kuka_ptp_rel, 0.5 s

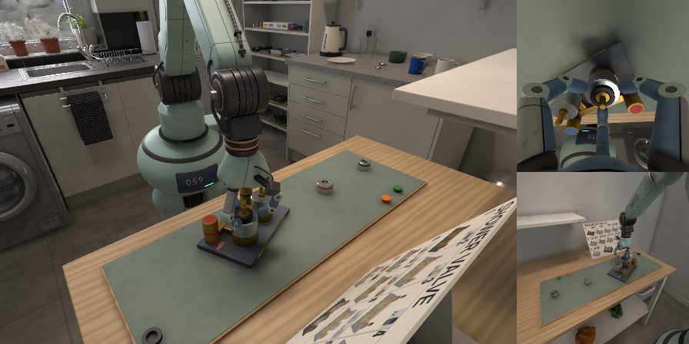R joints 2 22 102 0 48 111, 471 -18 89, -1 -1 -100, -39 -92 1, 49, tips 0 -33 134, 28 16 134, -28 16 138. Torso joints 261. Base. Camera 901 -203 469, -77 39 -51, 46 89 -2

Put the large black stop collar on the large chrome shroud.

PTP_REL {A1 0.14, A2 0.03, A3 0.01, A4 0.60, A5 -0.10, A6 -0.53}
GRIP(69.2)
SET_middle({middle_x -6.5, middle_y 3.7, middle_z -0.5})
